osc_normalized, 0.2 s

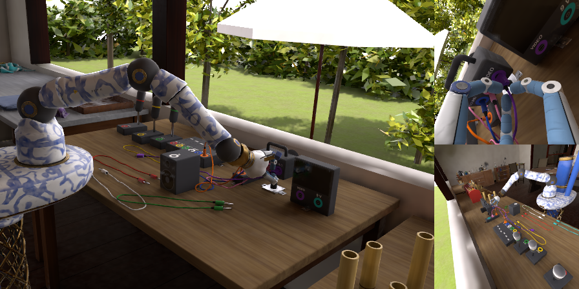R 648 -440 855, 86 -1 -50, -50 -4 -86, 16, tips 0 -16 132, 13 8 132, -14 8 133. Base. Camera -425 -1255 1376, 67 68 -31, 72 -69 5

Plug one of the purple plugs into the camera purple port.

[-0.054, 0.000, -0.002, 0.000, 0.000, 0.000, 0.77, 0.000, 0.000, 0.000, 0.000, 0.000, 0.000, 0.000, 0.000, 0.000, 0.000, 0.000, 0.000]
